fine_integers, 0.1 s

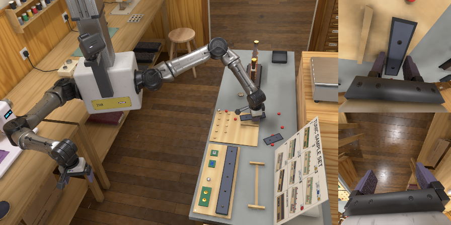R 576 -71 237, 0 0 -100, 0 -100 0, 94. L 83 771 30, -27 7 -96, -96 -2 27, 45. Base. Camera 1348 426 1243, -74 -8 -66, 1 99 -12
57577,-7136,23679,-31415,6,-7,9400,8296,77130,2955,21161,-20961,-3654,4515,0,0,0

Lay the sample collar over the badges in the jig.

57571,-7134,23672,-31416,6,-5,9400,8285,77138,2894,21158,-20967,-3676,3229,-4,2,1
